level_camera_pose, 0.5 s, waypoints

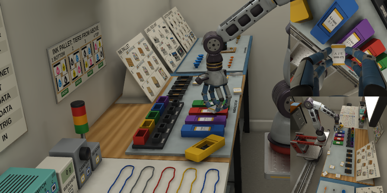R 216 606 1538, 1 100 1, -54 0 84, 32, tips 18 -24 146, 18 24 146, -18 24 146, -18 -24 146. Base. Camera 1506, -4 33 94, 99 11 0
R554652635501600501446500584032t500500500i500500500m500500500r500500500 B500500500

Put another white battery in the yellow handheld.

R539655593501600500430500571017t500508498i500488497m500489496r500511497
